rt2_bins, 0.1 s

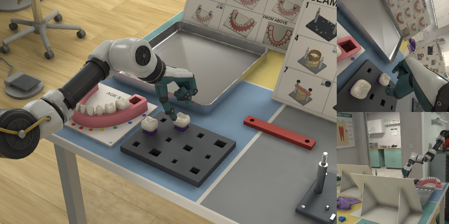R 556 -556 77, -7 -34 -94, 98 -21 0, 29, tips 15 16 124, 15 78 126, 6 44 74, -10 40 66, -21 39 60. Base. Camera -440 -964 884, 73 32 -60, 39 -92 -2

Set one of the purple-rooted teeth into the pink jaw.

0 128 128 123 128 128 128 177 128 128 128 128 128 128 128 128 128 128 128 128 128 128 128 128 128 128
